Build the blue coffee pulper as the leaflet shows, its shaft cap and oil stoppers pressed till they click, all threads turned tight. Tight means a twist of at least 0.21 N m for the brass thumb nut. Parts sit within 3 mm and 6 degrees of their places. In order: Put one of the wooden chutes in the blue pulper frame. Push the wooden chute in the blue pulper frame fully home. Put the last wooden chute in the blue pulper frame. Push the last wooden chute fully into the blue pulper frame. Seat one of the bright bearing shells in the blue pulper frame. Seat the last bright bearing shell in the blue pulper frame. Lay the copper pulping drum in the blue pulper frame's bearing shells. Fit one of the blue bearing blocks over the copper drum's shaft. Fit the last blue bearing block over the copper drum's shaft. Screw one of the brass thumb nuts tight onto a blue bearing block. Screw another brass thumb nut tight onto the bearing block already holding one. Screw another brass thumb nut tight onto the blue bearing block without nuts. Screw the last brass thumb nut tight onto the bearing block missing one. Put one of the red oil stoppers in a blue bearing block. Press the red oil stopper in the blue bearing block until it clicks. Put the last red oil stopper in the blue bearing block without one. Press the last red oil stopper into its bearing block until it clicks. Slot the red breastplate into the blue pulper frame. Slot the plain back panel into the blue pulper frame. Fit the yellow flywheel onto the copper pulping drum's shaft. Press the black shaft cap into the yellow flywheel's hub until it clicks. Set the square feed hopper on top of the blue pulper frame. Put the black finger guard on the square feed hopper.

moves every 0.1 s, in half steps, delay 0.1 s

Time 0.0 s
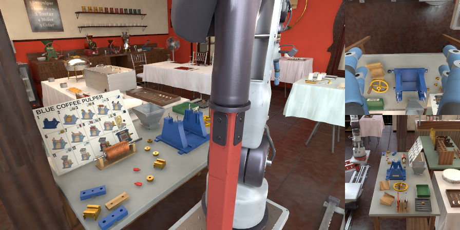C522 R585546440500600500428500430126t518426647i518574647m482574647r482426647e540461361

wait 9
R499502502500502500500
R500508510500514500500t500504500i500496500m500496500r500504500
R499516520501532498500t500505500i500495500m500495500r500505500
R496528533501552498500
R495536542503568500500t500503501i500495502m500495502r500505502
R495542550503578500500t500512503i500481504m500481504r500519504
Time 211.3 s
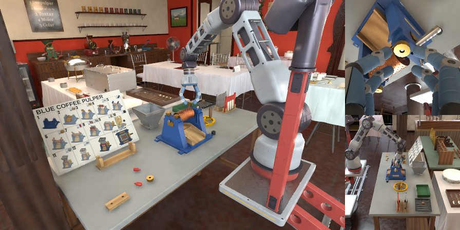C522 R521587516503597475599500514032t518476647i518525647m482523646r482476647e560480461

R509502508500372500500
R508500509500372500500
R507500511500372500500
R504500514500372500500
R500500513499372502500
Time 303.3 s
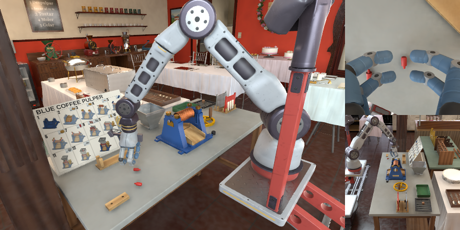C522 R451622431492600501513500599023t518479630i518518630m482519630r482482630e519490420

hold
hold
R500512503
R501524506
R499534507498498499500
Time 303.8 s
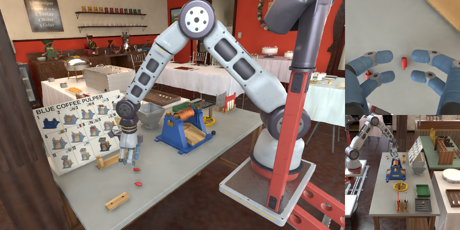C522 R451623432491600501513500599026t518479631i518521630m482521630r482479630e519490420

R501534506
R497536503
R497534500
R497534500
R497528500
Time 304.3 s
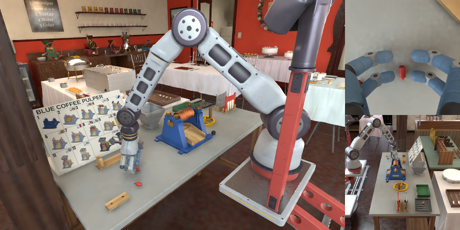C522 R450632432492600501513500599026t518479631i518521630m482521630r482479630e514495422

hold
R500506500
Rr500499501
hold
Rm500500501
Rt500504500i500497500m500498501r500503501
Rt500505500i500495500m500496501r500504501
Rm500496501
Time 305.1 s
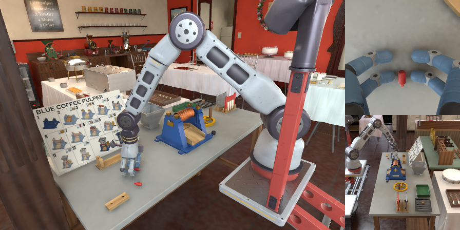C522 R450635433492600501513500599025t518480631i518521630m482520630r482480630e512497422

Rt500503500i500495500m500495500r500505500
Rt500503500i500495500m500495500r500505500
Ri500495500m500495500r500505500
R500500500t500503500i500495500m500496501r500504501
Rt500503500i500495500m500499501r500501501
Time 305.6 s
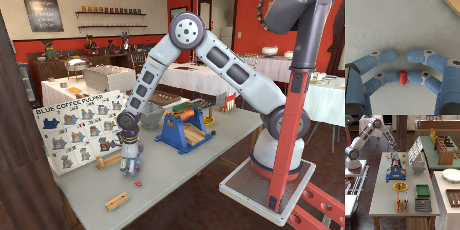C522 R450635433492600501513500599011t518486631i518513630m482514630r482487630e512497422

Rt500504500i500495500m500501500r500499500
Rt500504500i500495500
Rt500504500i500495500m500501500
Rt500504500i500496500
Rt500504500
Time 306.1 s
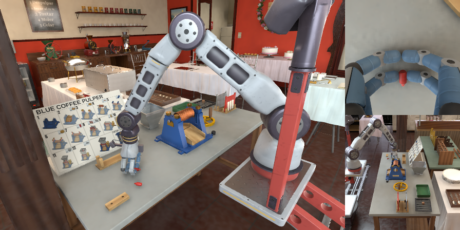C522 R450635433492600501513500599000t518491631i518507631m482514630r482486630e512497422

Rt500500499i500498499m500499500r500501500
Rt500501498i500497498m500497499r500503499
hold
Ri500496498m500496499r500504499
Rt500502499m500497499
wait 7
Ri500497498
Rt500501499
hold
hold
R500476500502498501500
R502450501503492503500i500498499
R506430505512470502500
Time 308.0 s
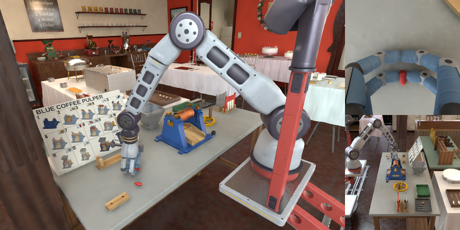C522 R450635433492600501513500599000t518492630i518505630m482513630r482488630e513497422

R511430512523446500500
R516432513531428497500
R516440513535422495500
R516446513535422492500
R514446514534422489500
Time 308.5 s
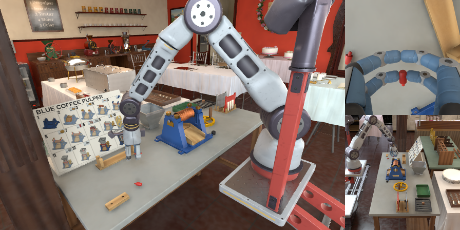C522 R453617436488598516467481593000t518492630i518505630m482513630r482488630e523486418

R516446515537424483500
R514446514538424482500
R514446514539426477500
R516448515539428475500
R517448514539430470500
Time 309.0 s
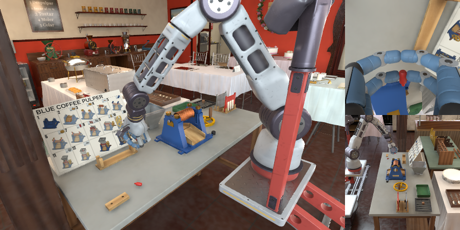C522 R456603440483592536416468543000t518492630i518505630m482513630r482488630e533478413

R516446515541430469500
R514448514540432466500
R516448515540436463500
R517452517541438459500
R519454518544438455500
